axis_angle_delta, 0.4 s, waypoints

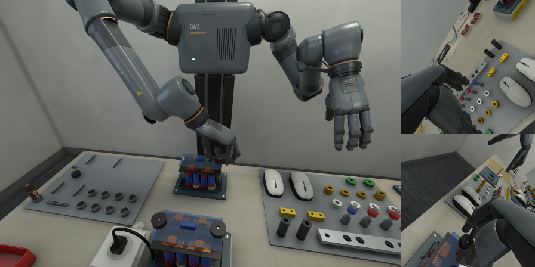R 473 40 856, 1 -1 -100, -2 100 -1, 31, tips 17 23 124, 26 70 125, 6 70 124, -13 40 67. L 439 346 945, -13 26 -96, -98 11 16, 96, tips 17 13 122, 29 -106 123, 6 -107 125, -18 -107 121. Base. Camera 885 38 1190, -85 -10 -52, -11 99 -2

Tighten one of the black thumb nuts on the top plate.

right position: 0.0 0.0 0.1; rotation: -0.19 0.06 0.98 0.4; gripper: 2.6; thumb: 0.0 0.4 0.0; index: -0.1 -0.5 0.0; middle: 0.0 -0.2 0.1; ring: 0.0 0.0 0.0
left position: -0.1 0.0 0.1; rotation: 0.48 -0.87 0.06 0.1
